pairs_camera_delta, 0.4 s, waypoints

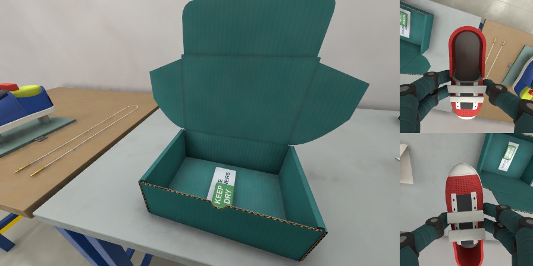R 256 -229 130, 0 72 69, -100 0 0, 37, tips 0 -28 145, 12 27 147, -12 25 146. L -255 -230 131, -1 73 68, -100 -1 0, 37, tips 0 28 146, 12 -25 147, -12 -27 147. Base. Head 0 32. Camera 1061, 0 -85 -52

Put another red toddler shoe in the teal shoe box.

R: position x=-2 y=+0 z=+0 rotation rx=+0.0 ry=+0.1 rz=-0.1 grip=-15 thumb thumb_x=+0 thumb_y=+16 thumb_z=-5 index index_x=+0 index_y=-14 index_z=-3 middle middle_x=+0 middle_y=-12 middle_z=-3 | L: position x=-1 y=+0 z=+0 rotation rx=+0.1 ry=+0.0 rz=-0.1 grip=-15 thumb thumb_x=+0 thumb_y=-17 thumb_z=-6 index index_x=+0 index_y=+13 index_z=-4 middle middle_x=+0 middle_y=+14 middle_z=-4 | base forward=-47 left=+63 turn_left=-11.6
